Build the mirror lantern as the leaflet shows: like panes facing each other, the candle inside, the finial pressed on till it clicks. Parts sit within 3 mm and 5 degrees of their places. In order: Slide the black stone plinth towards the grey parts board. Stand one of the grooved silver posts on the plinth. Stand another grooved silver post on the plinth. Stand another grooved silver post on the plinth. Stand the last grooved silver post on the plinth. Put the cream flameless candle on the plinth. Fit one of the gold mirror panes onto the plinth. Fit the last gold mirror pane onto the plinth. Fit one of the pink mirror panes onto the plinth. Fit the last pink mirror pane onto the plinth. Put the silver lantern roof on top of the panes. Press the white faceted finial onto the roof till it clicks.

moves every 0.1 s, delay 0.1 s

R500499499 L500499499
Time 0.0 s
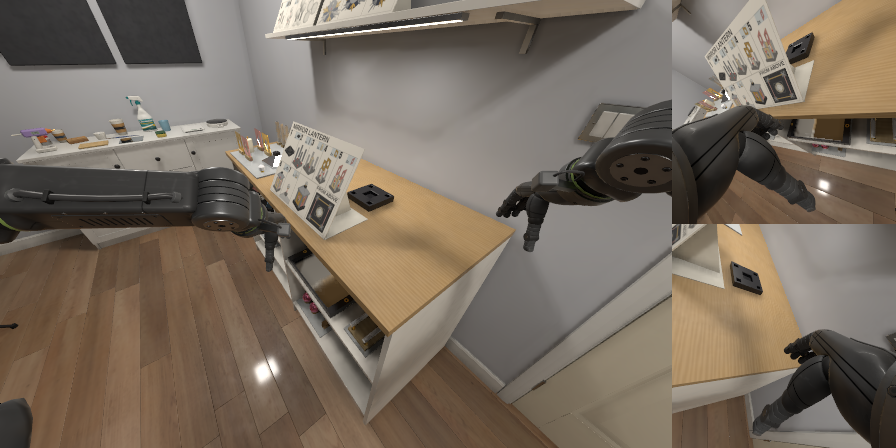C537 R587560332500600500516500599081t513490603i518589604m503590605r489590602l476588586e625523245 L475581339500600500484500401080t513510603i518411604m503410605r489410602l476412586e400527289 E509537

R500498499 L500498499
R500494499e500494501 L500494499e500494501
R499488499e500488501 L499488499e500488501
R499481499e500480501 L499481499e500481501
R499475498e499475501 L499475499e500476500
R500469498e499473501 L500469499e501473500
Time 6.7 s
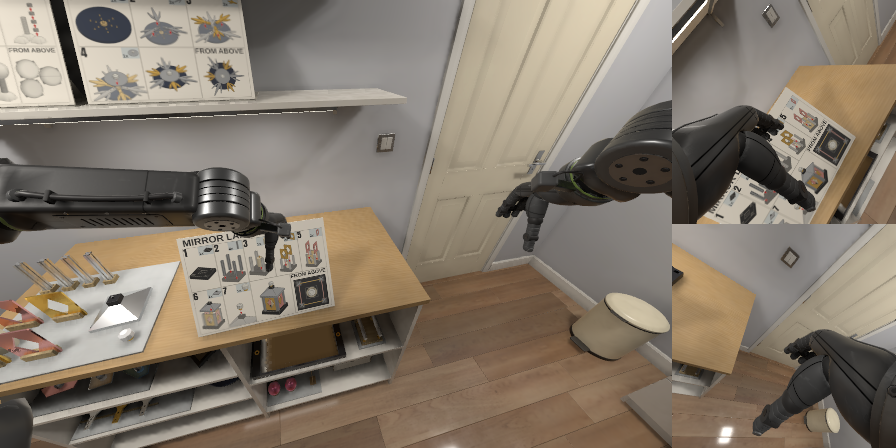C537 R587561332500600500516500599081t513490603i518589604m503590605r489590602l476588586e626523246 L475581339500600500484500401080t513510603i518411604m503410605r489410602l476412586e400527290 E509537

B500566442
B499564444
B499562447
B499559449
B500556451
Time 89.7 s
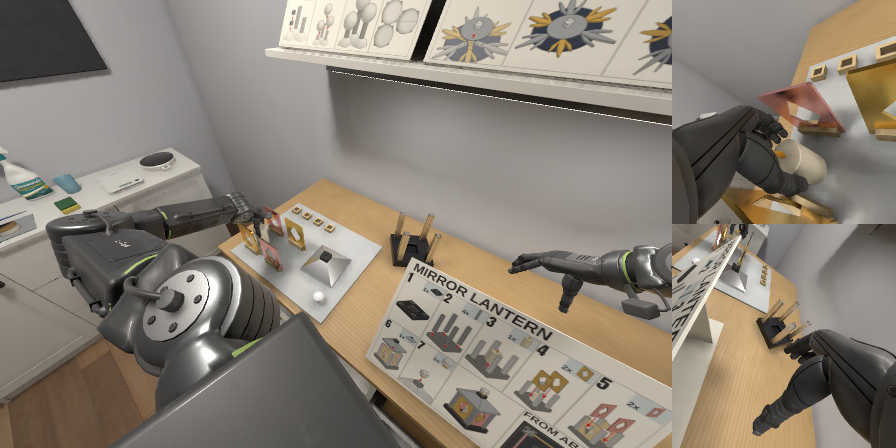C544 R609601312500600500455500589081t513490603i518589604m503590605r489590602l476588586e613548219 L437642396500600500513500401055t513495605i517427606m504427605r489427603l477425592e410566311 E552544

L500500499
Lt500496500i500502500m500503500r500502500l500503500
Lt500494500i500504500m500505500r500504500l500505500
Lm500505500r500504500l500505500
Lt500495500i500504500m500505500r500504500l500505500
Lt500496500i500504500m500505500r500505500l500505500
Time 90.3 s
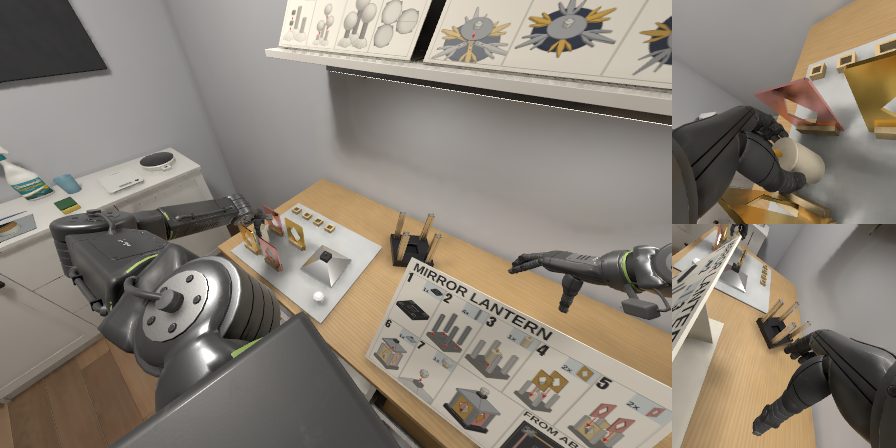C544 R609601312500600500455500589081t513490603i518589604m503590605r489590602l476588586e613548219 L437643397500600500513500401046t513490605i517430606m504431606r489430603l477430592e410566311 E552544

Lt500496500i500505500m500505500r500505500l500505500
Lt500501500i500505500m500501500r500505500l500505500
Li500505500r500506499l500505500
Lt500499500i500501500m500501500r500506499
Lt500491499i500502499m500503499
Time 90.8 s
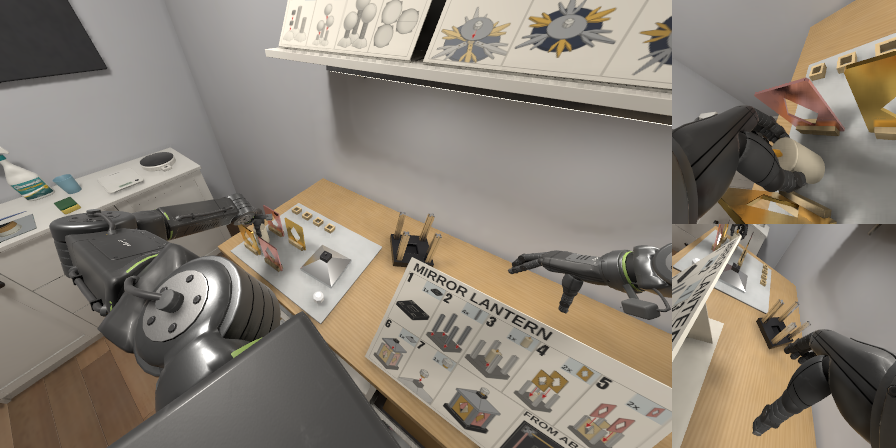C544 R609601312500600500455500589081t513490603i518589604m503590605r489590602l476588586e613548219 L437643397500600500513500401042t513490605i517436606m504434606r489438602l477438592e410566311 E552544

Lt501484498i500505499m500504499
Lt501483498i500507499m500505499
L500498498i500508499
L500492498t501485497i500510498m500507498r500501500l500501500
L500483498e497498495
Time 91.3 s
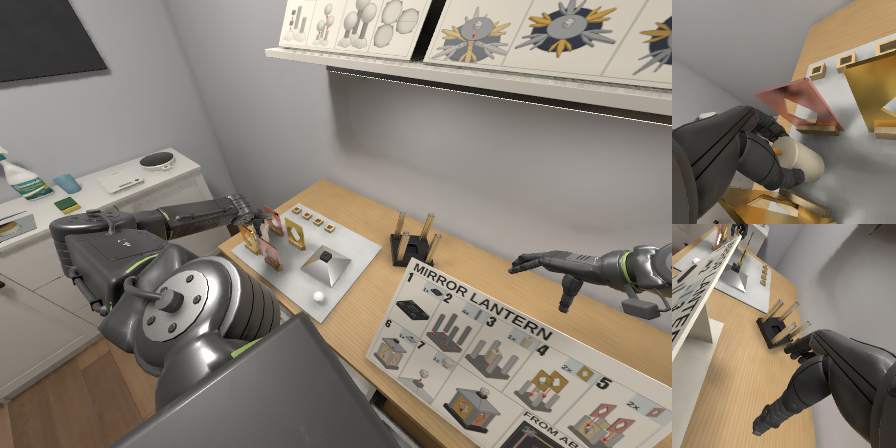C544 R609601312500600500455500589081t513490603i518589604m503590605r489590602l476588586e613548219 L437643397500600500513500401038t513486605i518435605m503434606r489441602l477439592e410566311 E552544

L500466499e495494493
L500451499e493490490
L502440500500501500500e493488490
L506435502e496487496
L515439508500502500500e502490507
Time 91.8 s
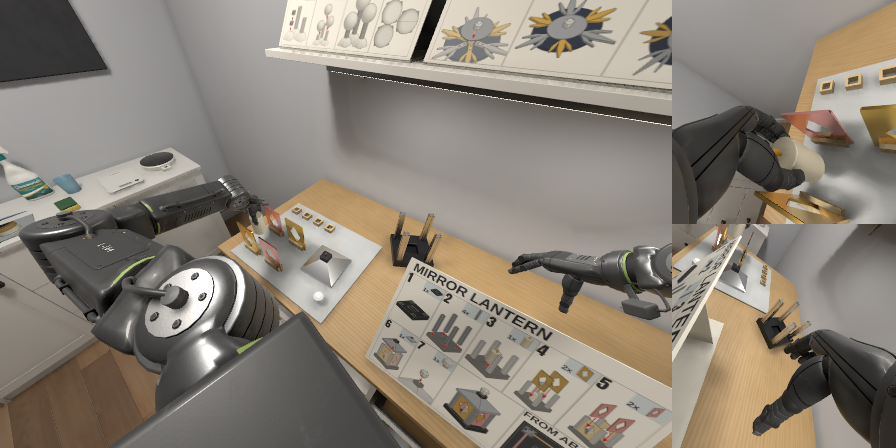C544 R609601312500600500455500589081t513490603i518589604m503590605r489590602l476588586e613548219 L437626397500600500513500401038t513487604i518436605m503435605r489441602l477440592e408564308 E552544

L526447516500503500500
L540460524500505500500
L551471530500506500500
L558481533500506500500
L561488534500507500500
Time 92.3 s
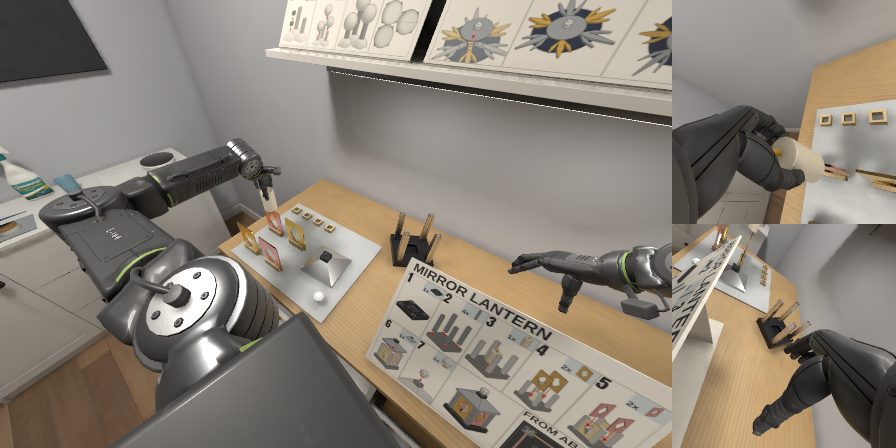C544 R609602312500600500455500589081t513490603i518589604m503590605r489590602l476588586e613548219 L451607406500600500507500400038t513487604i518436605m503435605r489441602l477440592e412559316 E552544

L562492532500507500500
L563493530501507500500
L565493527501507500500
L567493524501508500500
L568493519501508500500t500484497i499508499m501506499
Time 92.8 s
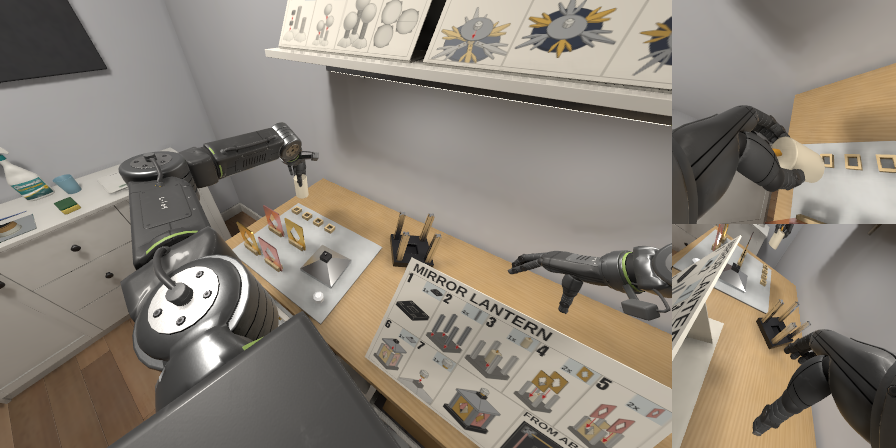C544 R609602312500600500455500589081t513490603i518589604m503590605r489590602l476588586e613548219 L478604420500600499496499400038t513487604i518436605m503435605r489441602l477440592e429554335 E552544

L569493514501508500500
Re498501502 L570492507501508500500e549490523
L571492500501508499500
L570491492501508499500
L569492485501508500500
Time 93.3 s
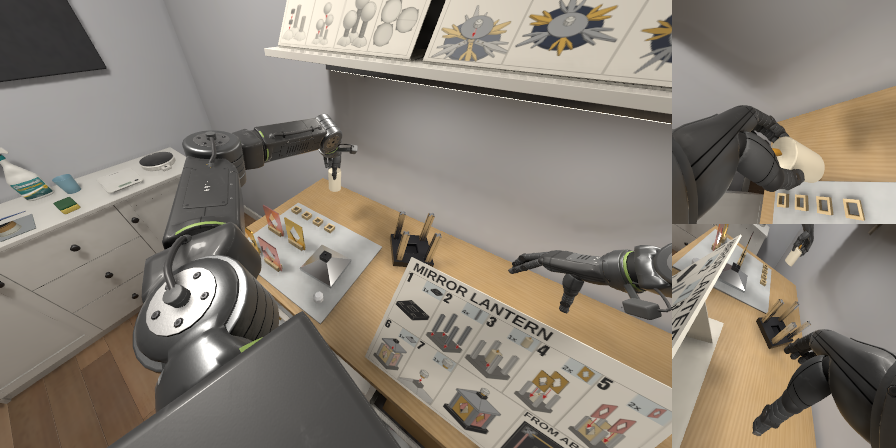C544 R608601312500600500455500589081t513490603i518589604m503590605r489590602l476588586e613547219 L508601424500600499484499401038t513486604i518436605m504435605r489441602l477440592e449550346 E552544

L567493478501508500500
L565493473501509500500
L563493467500508500500
L560493462500508499500e534493505
L559493458500508499500e533491503
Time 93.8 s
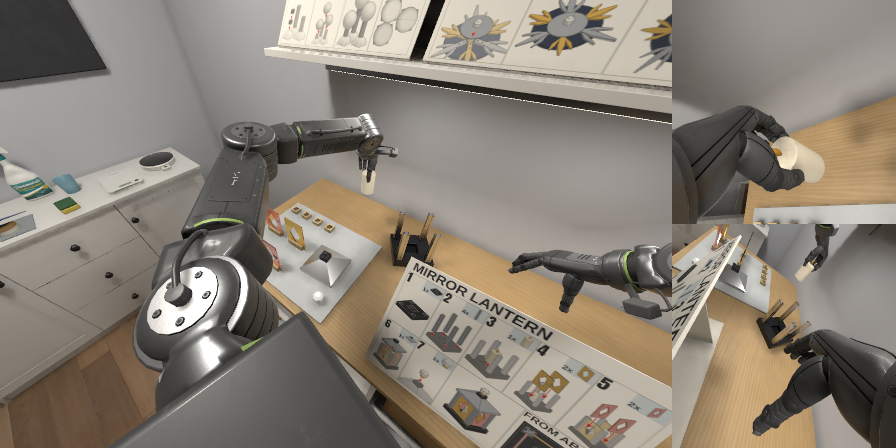C544 R608601312500600500455500589081t513490603i518589604m503590605r489590602l476588586e613547219 L537599415499600500473500404038t513486604i518436605m504435605r489441602l477440592e465547350 E552544

L556494456500508500500
L555495453500507500500
L553497452500507500500
L550505453500506499500
L546514456500506499500e534502497
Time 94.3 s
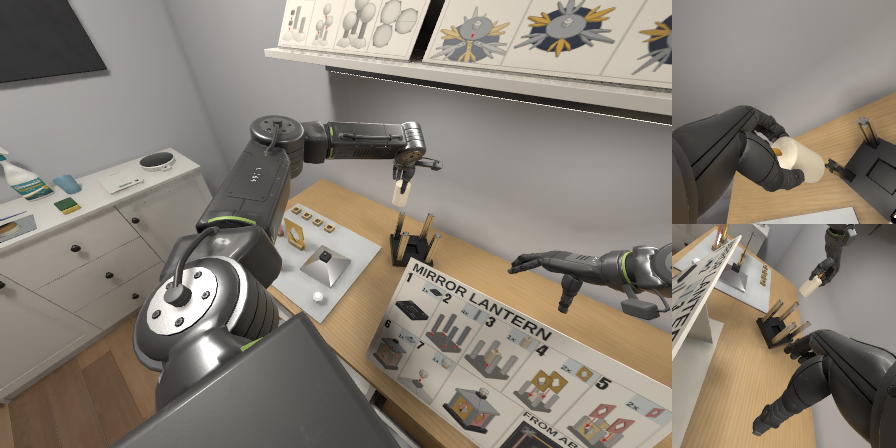C544 R608602312500600500455500589081t513490603i518589604m503590605r489590602l476588586e613547219 L561598396499600500462500407038t513486604i518436605m504435605r489441602l477440592e478545351 E552544

L536528464500505500500
L526540473500504500500
L514553484
L507562491
L501565496e515529496
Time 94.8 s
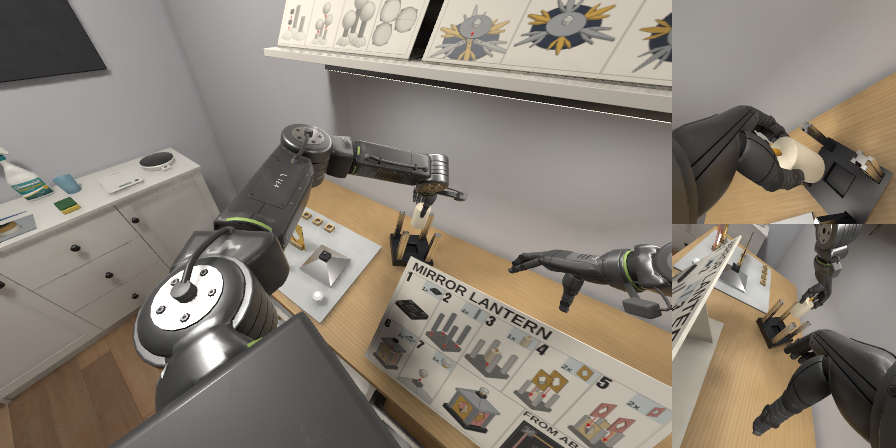C544 R608601312500600500455500589081t513490603i518589604m503590605r489590602l476588586e613547219 L574613384499600500457500410038t513486604i518436605m504435605r489441602l477440592e489549350 E552544

L499561498e515527495
L499548499
L499534499
L499517499
hold
